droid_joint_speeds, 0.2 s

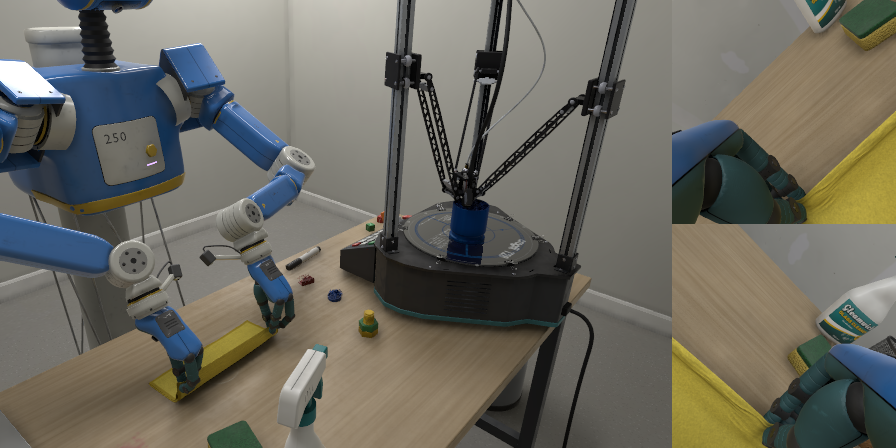R joints 62 67 -85 109 -142 53 -100, 571 -228 45, -4 0 -100, 100 -3 -4, 0, tips 15 38 124, 22 49 125, 7 51 125. L joints 52 25 -63 94 24 -81 72, 576 -17 44, -3 0 -100, -100 2 3, 0, tips 15 -38 125, 22 -50 126, 3 -47 124. Torso joints 580. Base. Camera 1169 -613 644, -54 73 -41, 80 60 2

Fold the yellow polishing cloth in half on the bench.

[-0.08, -0.19, 0.00, -0.31, -0.15, -0.14, 0.01, 1.00, 0.000, 0.000, 0.000, 0.000, 0.000, 0.000, 0.000, 0.000, 0.000, -0.01, -0.09, -0.04, -0.32, -0.12, 0.25, -0.03, 1.00, 0.000, 0.000, 0.000, 0.000, 0.000, 0.000, 0.000, 0.000, 0.000, 0.000, 0.000, 0.000, 0.00]
